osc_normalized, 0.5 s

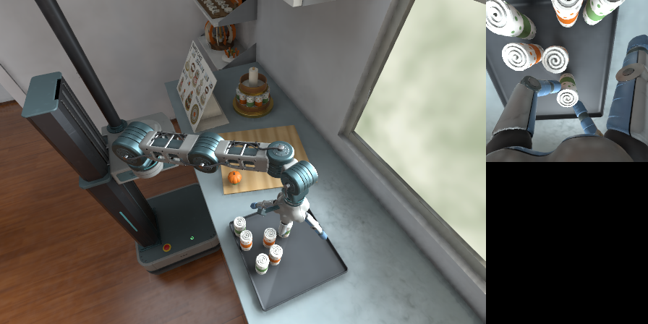R 434 -535 916, 0 0 -100, 75 66 0, 39, tips 0 -28 158, 123 0 139, 0 30 158, -123 0 139. Base. Camera 177 -813 1683, 22 59 -78, 93 -37 -2

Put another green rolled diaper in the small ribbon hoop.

[0.006, -0.001, 0.559, 0.000, 0.000, 0.000, 0.70, 0.000, 0.000, 0.000, -0.015, 0.000, 0.006, 0.000, 0.000, 0.000, 0.015, 0.000, 0.007, 0.000, 0.000, 0.000]
